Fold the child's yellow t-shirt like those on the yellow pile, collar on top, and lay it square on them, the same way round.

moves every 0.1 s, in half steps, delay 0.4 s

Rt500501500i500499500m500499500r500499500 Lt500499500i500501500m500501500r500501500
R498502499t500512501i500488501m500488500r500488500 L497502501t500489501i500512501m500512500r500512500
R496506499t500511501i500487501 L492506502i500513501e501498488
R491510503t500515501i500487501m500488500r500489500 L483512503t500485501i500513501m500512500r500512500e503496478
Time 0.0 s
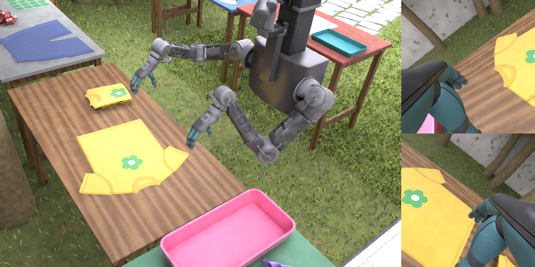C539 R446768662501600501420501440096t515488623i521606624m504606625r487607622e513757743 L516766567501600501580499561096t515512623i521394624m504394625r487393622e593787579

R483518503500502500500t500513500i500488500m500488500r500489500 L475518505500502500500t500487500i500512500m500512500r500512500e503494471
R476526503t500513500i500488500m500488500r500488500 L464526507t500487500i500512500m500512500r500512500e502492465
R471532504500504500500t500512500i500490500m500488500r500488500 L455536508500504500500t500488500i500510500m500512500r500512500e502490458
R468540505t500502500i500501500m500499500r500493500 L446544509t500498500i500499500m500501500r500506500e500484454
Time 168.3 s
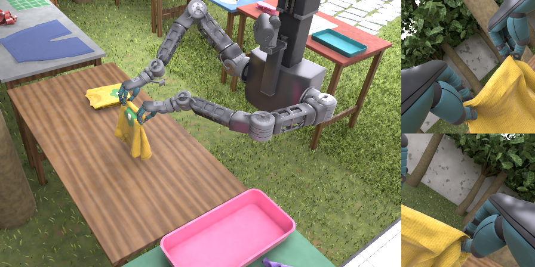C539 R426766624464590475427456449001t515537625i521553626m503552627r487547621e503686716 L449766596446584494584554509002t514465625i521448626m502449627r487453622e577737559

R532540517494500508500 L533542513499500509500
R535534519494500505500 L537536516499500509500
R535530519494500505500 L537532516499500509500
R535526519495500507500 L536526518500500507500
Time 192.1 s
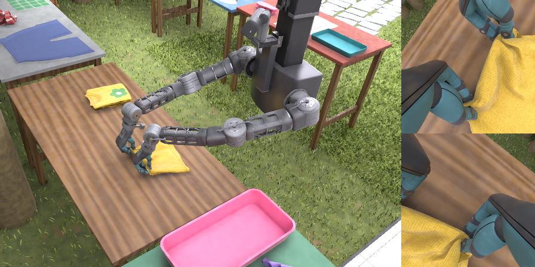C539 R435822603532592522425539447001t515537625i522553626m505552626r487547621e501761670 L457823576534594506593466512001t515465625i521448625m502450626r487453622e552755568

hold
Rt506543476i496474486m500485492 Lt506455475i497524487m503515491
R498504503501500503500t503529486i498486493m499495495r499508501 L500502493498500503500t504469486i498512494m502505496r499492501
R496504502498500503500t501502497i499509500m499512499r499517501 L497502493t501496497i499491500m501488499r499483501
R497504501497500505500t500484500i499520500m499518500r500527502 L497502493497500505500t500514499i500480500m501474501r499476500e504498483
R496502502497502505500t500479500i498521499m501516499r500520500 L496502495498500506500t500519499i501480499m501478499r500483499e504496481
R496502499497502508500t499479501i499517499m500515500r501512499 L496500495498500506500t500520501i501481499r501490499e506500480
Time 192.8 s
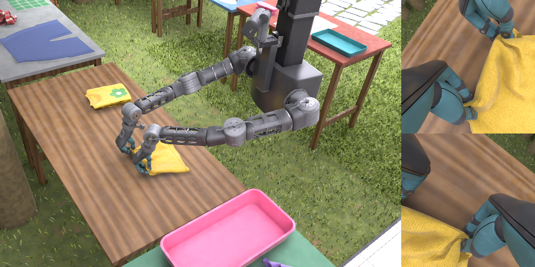C539 R435822603532592522425539447001t515537625i522552626m505552626r487547621e501761669 L457823576534594505593466512001t515465625i521448625m503450626r487453622e552755569

R498500496495500507500t499492500i500506499m500507499 L496498499498500506500t500508500i500493499m500497498r501494500
R497500498495500507500 L496498499498500506500t500501500i500499500r501496500
R496500499497500505500i500498500 L496500499500500507500m500501500
R498500496497500505500t500501500i500499500 L496500499500500507500
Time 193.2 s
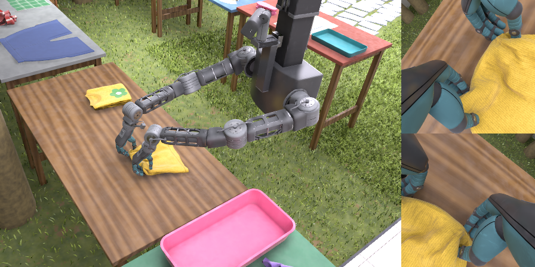C539 R434822603529594520423535446033t515523624i521572626m504569625r487572623e501763672 L456823576530595504595470512035t515477624i521429625m504426626r486430622e553755565

R498500496497500505500 L497500498499500504500
L497498501
Li500501500
hold
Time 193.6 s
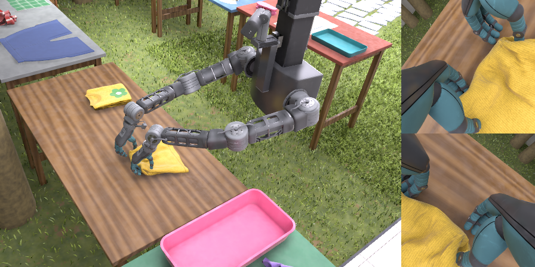C539 R433822603524595517422530445041t515519624i521575625m504575625r487574622e500764675 L454823576526597504596474512041t515481624i521425625m504425625r488426622e554755562

hold
R500494500499500502500 L499494497499500502500
R498486499498500503500 L498488499499500504500
R498476499497500505500e493494517 L499478497499498504500
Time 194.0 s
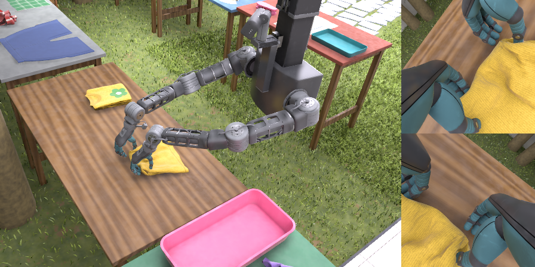C539 R433822602523596516421528445041t515519624i521574625m504575625r487574622e500765676 L454823576524597503596475512040t515481624i521425625m504425625r488425622e554756562

R498466499495500507500e491492523 L501468496498498506500
R497456501493500510500 L502456494499496509500
R499452502490500510500 L503452495499496512500
R503454509489500512500 L511454495498494513500
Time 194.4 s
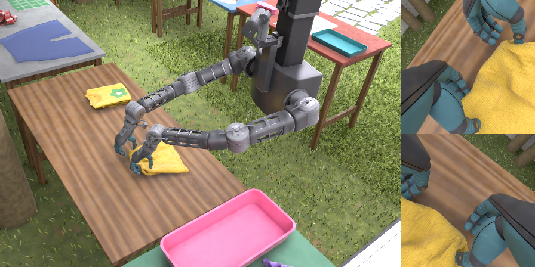C539 R432820602521597515421526444041t515519624i521574625m504575625r487574622e500765677 L454821575523597503597477512040t515481624i521426625m504425625r488425622e555755560

R511458520491498513500 L521460495498492513500
R524466539491498513500 L541468497496490512500
R539468553490498510500 L560472498498488511500
R551474567490496510500 L578476500498488511500e555494426
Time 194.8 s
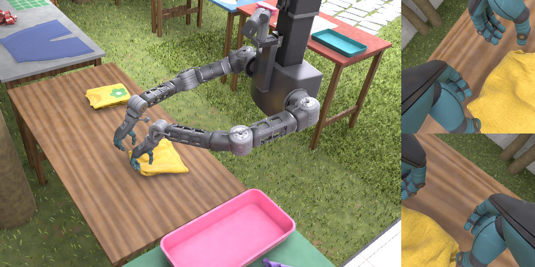C539 R432811602514599510420517443041t515519624i521574625m504575625r487574622e498765683 L454812574516599503598484515040t515481624i521426625m504425625r488425622e557753553

R561480571492496512500 L588480502498488511500e562492428
R564488566493496510500 L593484506498488511500
R562492558492498509500e523502594 L592488507498488511500
R560498551494498505500e524496582 L585494510497490508500
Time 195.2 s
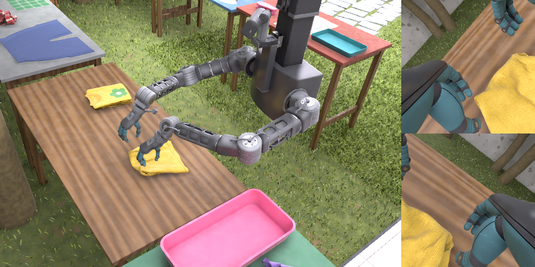C539 R437804610505600503419506441041t515519624i521574625m504575625r487574622e498768699 L462805573506600501597494523040t515481624i521426625m504425625r488425622e565752540

R558500547497500505500 L577498514497490508500
R559502545498500503500 L574502517497492505500
R559504545498500503500 L572504518498492503500
R560506546498498503500 L571506520498492503500
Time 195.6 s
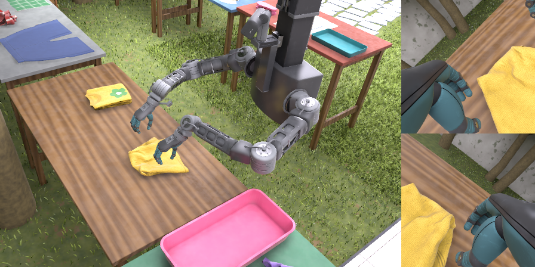C539 R449801623496600497420495440041t515519624i521574625m504575625r487574622e503771721 L481801573497600499595503531040t515481624i521426625m504425625r488425622e577751527

R559506545498500503500 L572508523498492506500e526508487
R559508545496500502500 L571510524497492505500e521504488
R557512544496500502500 L568510525498492503500
R552514541 L561512525498494503500
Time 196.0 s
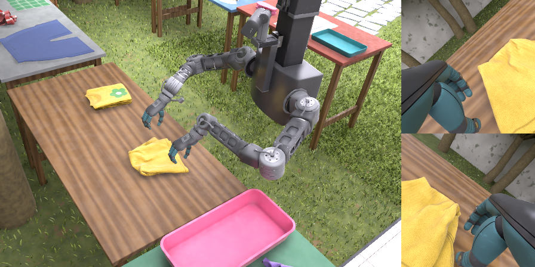C539 R461802632493600495420492440041t515519624i521574625m504575625r487574622e508769735 L496802577493600497593507537040t515481624i521426625m504425625r488425622e585753521

R547512535499500502500 L553514522498494503500
R537512528498500503500 L542514517
R529510522 L531510514499496502500
R519508515 L522508510
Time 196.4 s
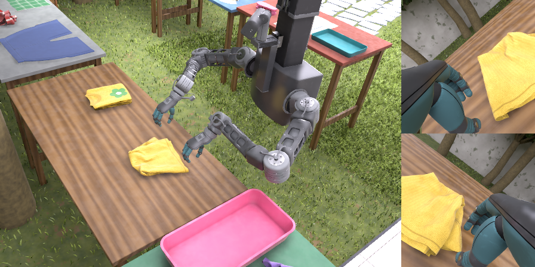C539 R473804641491599493421488440041t515519624i521574625m504575625r487574622e515765748 L510804581489599495590512542040t515481624i521426625m504425625r488425622e590754519

R510504510 L514504507
R505502503
hold
L500502500
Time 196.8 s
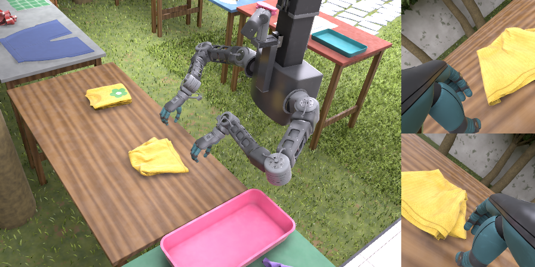C539 R481806647489599492421486440041t515519624i521574625m504575625r487574622e520761756 L518806585488599494588514545040t515481624i521426625m504425625r488425622e592758518

hold
Rt500505500i500496500m500496500r500495500 Lt500497500i500503500m500503500r500503500
R502500494 L494500501t500491499i500504500
R503502485i500495500r500496500 L487502501t500497500i500502500
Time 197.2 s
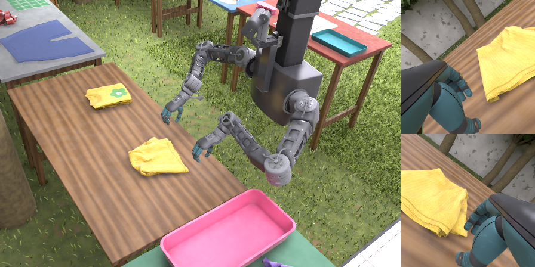C539 R482806647489599492421486440041t515519624i521574625m504575625r487574622e521759757 L519806585488599494588514545040t515481624i521426625m504425625r488425622e592758519

R505506472501502498500t500503500i500498500m500500501 L477508501501500498500t501490498i500505499m500503499
R507508461502504497500t501512498i500493499m500497500 L470512501502500497500t500501500i500500501m500501500e483500510
R508512452502506497500t500503500i500498500m500499500 L464518502502500497500t500503501i500499501e479500512
R508518452502506497500t501511498i500493499m500496499 L463520501502500497500e479500512
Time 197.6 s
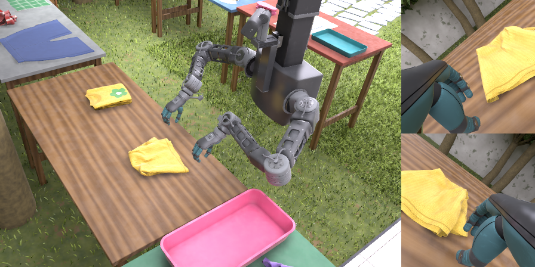C539 R482806647489599492421486440033t515523624i521571625m504571625r487570622e521760757 L519807585488599494588514545033t515476624i521429625m504428625r488428622e592758519

R506522456502506497500t499494501i500503501m500500501 L466524503502500497500i500499500m500499500
R507524458502506497500m500500501e485534451 L470524501502500497500
R506528463 L472528502
R505532467i500502500 L474530499
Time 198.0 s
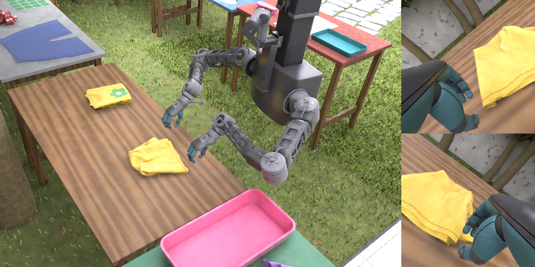C539 R483809639491599493419489443023t515530623i521566625m504569625r488570622e518768749 L513810586490599495588511545032t515476624i521429626m504429625r488428622e589759521

R505534472 L479532502
R504536476 L484530501
R501528484500502500500 L487522501
R501520491 L493516500
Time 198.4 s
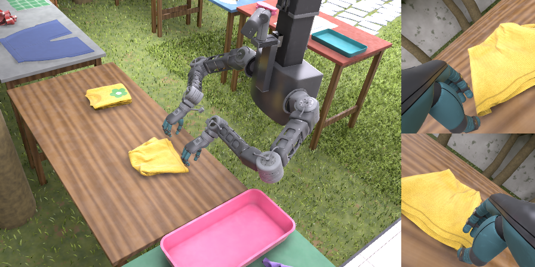C539 R484814630493600495417491445029t515525624i521569626m504569626r488570622e515776739 L506815586492600496589509545034t515478624i521429626m504428625r488428622e585760524

R501510496500500500500
hold
hold
R500498500
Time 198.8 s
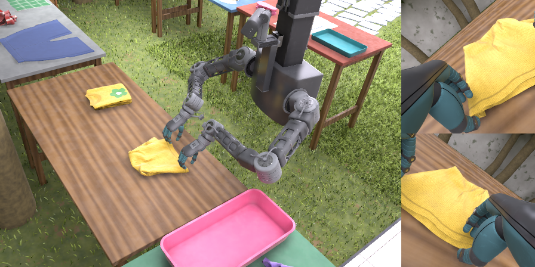C539 R485820626493600495416491446030t514525624i521569625m504569626r488570622e515781734 L503820587492600496589509545034t515478624i521429626m504428625r488428622e584763526

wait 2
R500504500 L498504499
R498510499 L498510499
R497518498501498498500 L498518499501502498500
R497522498 L498522499501504498500
R495524497 L497524498501504498500
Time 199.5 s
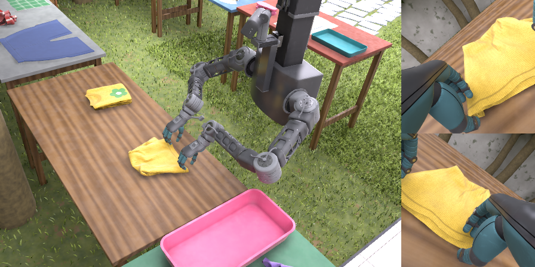C539 R485821626493600495417491445030t514525624i521569625m504569626r488570622e515781734 L503821587492600496589509545034t515478624i521429626m504428625r488428622e584763526

R495522497501498498500 L498522499
R497518498 L498518499501502498500
R498514499 L500514500
L500508500
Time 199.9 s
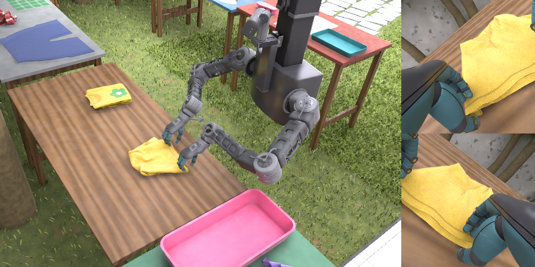C539 R485824626494600496417492445030t514525624i521569625m504569626r488570622e516782733 L503824586493600497589508544034t515478624i521429626m504428625r488428622e584765526

hold
Rm500500499
hold
R500502500
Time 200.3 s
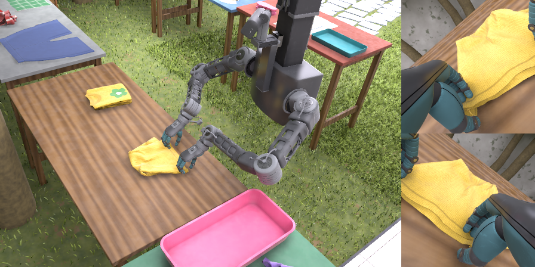C539 R484828625494600496417493444030t514525624i521569625m504569626r488570622e516783733 L502828586493600497590507543034t515478624i521429625m504428625r488428622e584766526

Rm500501500
Rt501505500i500495500m500496500r500495500 Lt500495500i500505500m500504500r500505500
R502500501499500502500 L503506499499500502500
R502500501498500503500i500495500r500495500 L503506499498500503500t500495500i500505500m500504500r500505500
R503502502497500505500t500504500i500494500m500496501r500495500 L503506502498500503500t500495500i500505500m500504500r500505500e496494499
Rt500504500i500494500m500496501r500495500 Lt500496500i500505500m500504500r500505500e496496499
R502500501498500503500i500494500m500496500r500495500 L503504502498500503500t500496500i500506500m500504500r500505500
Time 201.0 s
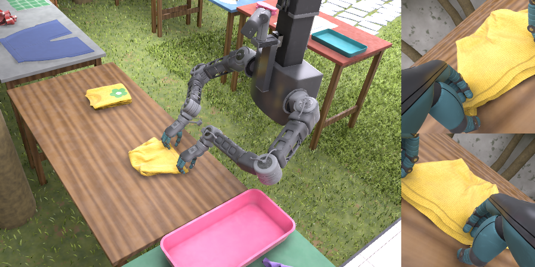C539 R484828625494600496417493444030t514525624i521569625m504569625r488569622e516783732 L502828586493600497590508543034t515478624i521429625m504428625r488428622e585766526

R502500501498500503500t500504500i500494500m500494500r500494500 L506504502498500503500t500496500i500506500m500504500r500505500
R503502502497500505500t500504500i500494500m500494500r500494500 L506506502498500503500t500496500i500506500m500504500r500505500
R502502501497500505500t500504500i500494500m500495500r500494500 L503504502498500503500t499496500i500507499m500505500r500505500
R502502501498500503500t500504500i500493499m500494499r500494500 L502504501498500503500t499495500i500507499m500505500r500505500
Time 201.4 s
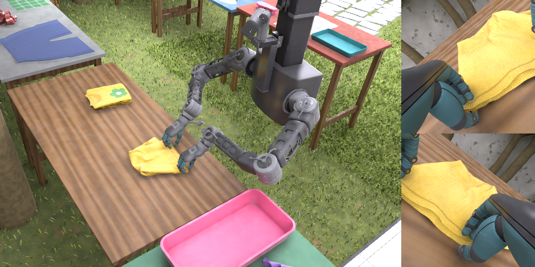C539 R484828625491599494418490444016t515531624i521561626m504563626r487562622e517784733 L502828586490599496590511543021t515471624i521435626m504434625r488436622e584765526

R502502501498500503500t500504500i500493499m500494500r500494499 L503504502498500503500t500495500i500506500m500505500r500505500
R502502501498500503500t500504500i500494499m500495500r500494499 L503504499498500503500t500495500i500505500m500505500r500505500
R502502501498500503500t500505500m500495500r500494499 Lt500494500i500506500m500505500r500505500
Rt500506500m500494500r500496500 L503504499499500502500t500494500i500507499m500506500r500505500
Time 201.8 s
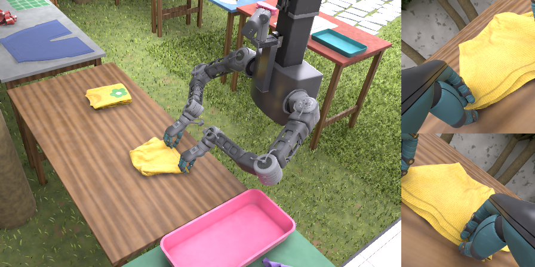C539 R484828625488599492418486444006t515536624i521555626m504557626r487556622e518784734 L502828586487599494589514542012t515467625i521441626m504439625r488442622e585766526

Rt500507499 Lt500493499i500507498m500506499r500505500
R502502501t500509499m500496499 Lt500492499m500507499
Rt501512497i499494498m501496498 Lt500496499i500503499m500507499
Rt503527488i498485493m501491495 Lt500488496i499507498m500504498
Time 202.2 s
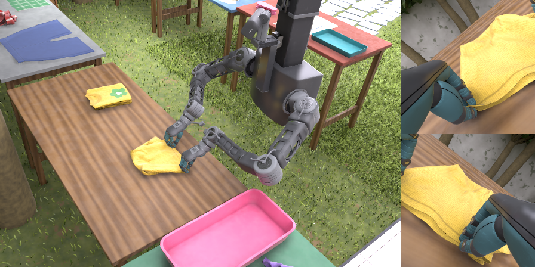C539 R484828625486599491419483445000t515538625i521548625m504552626r487549622e518784735 L502828586485599493589517542002t515462625i521446626m504444626r488448622e585767526

Rt506541477i497477488m502486492 Lt503471488i498517493m500509495
Rt507543473i496474485m502485491 Lt505457477i497525488m501513492
Rt507539475 Lt507454472i498528485m501515491
Rm502489493 Lm501514492
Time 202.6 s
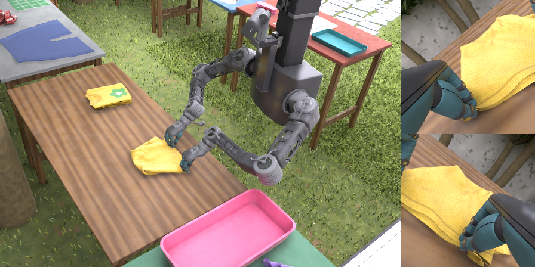C539 R484828625485598490419482445000t515540626i521549625m504549627r487547622e519784735 L502828586484598493589518542000t515462626i522448626m504447627r487453622e585767526

hold
R502500501 L505504503t506455473
R503498502 L507502505501502498500
R505494503501498498500 L510498510501504498500
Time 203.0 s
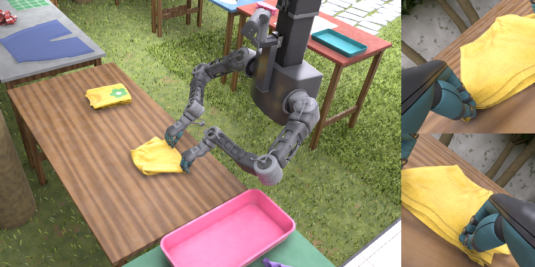C539 R484828625485598490419483445000t513548623i522549625m503546625r487547622e519784735 L502828586484598493589518542000t514461626i520449626m505447626r488453622e585767526

R505492506i495475486e494486505 L514494512501504498500
R505490506501498498500 L515492513501504496500
R504490505499498497500 L515490513501506496500
R505490503501496496500t507536477 L514488512501506498500
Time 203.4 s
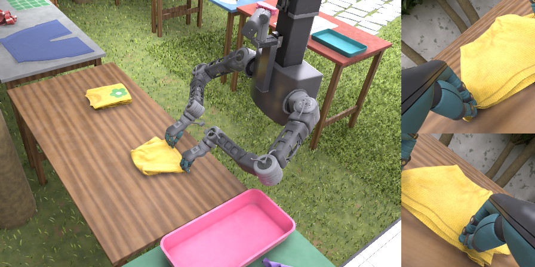C539 R484828625485598490419483444000t513548623i522548625m504546625r487547622e519784735 L503828586484598493589518542000t516460625i521448626m509447626r488453622e585767526

R507490505 L514490512501506498500
R504492505501498498500 L510492510
R502494504 L509494508501502498500
hold
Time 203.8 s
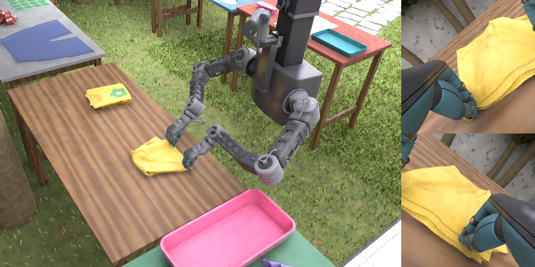C539 R485826626487599491419484443000t513548623i522548625m504546625r487547622e518782737 L506826589486599494591515539000t516460625i521448626m509447626r488453622e586766526

Rt502495501i499502500m500504500r500504500
Rt501495501i500503501m499505501
Rt500495500
Rt500504498i500495499m499502501
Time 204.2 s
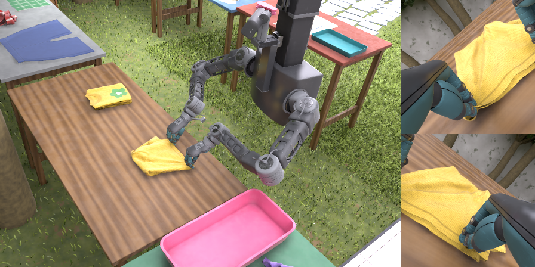C539 R486824627489599491420486442000t513548623i522548625m504546625r487547622e517781738 L508824591487599495592514536000t516460625i521448626m509447626r488453622e586766525

Rt499501499i500497499m500502501
Rt500503499i500497499m500501500
Rt500502499m499500500
R500498500t500497500i500502500m499504500r500504500
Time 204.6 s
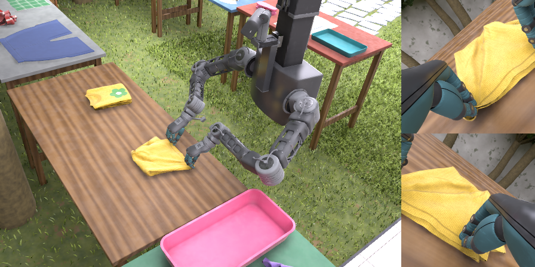C539 R486824627489599491420486442000t514544623i522553626m503549625r487550622e517781738 L508824591487599495592514536000t516460625i521448626m509447626r488453622e586766525

R501496498501498498500t500486501i501512501m499511501r500509500
R499494497t500478501i500520501m501519501r500519500
R499494497503498499500t500480501i500517500m501516500
R499494497504498498500t500488500i499511499m501511499r500512500
R501496496502498497500t501496500i498504499
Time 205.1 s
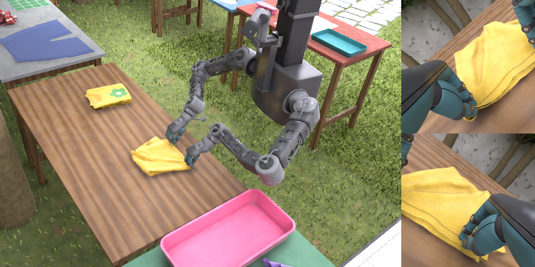C539 R486824627489599491420486442000t513543623i523552626m502552625r487553622e517781738 L508824591487599495592514536000t516460625i521448626m509447626r488453622e586766525

R501498496501498498500m501502500
R501500496501496498500
R500502493502494497500
R500504490505494493500
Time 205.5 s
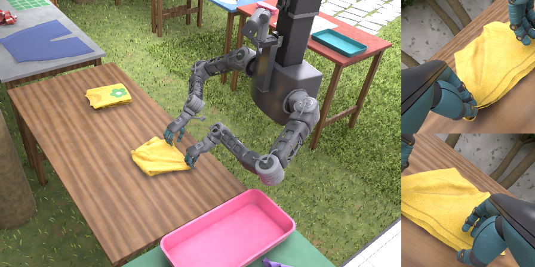C539 R486823626490599493421488440034t514522624i523571626m503570625r487571622e516780737 L508824591487599495592514536000t516460625i521448626m509447626r488453622e586766525

R500506490505492493500
R498508492503494495500
R499512494502496497500
R499514497
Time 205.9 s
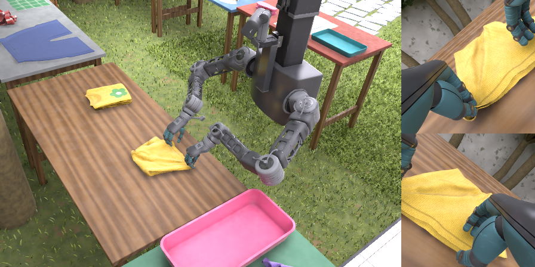C539 R486823625493600494423491437035t514522624i521572626m504571625r487572622e516780736 L508824591487599495592514536000t516460625i521448626m509447626r488453622e586766525

R498516499
R500518500
R500516500
R501512498
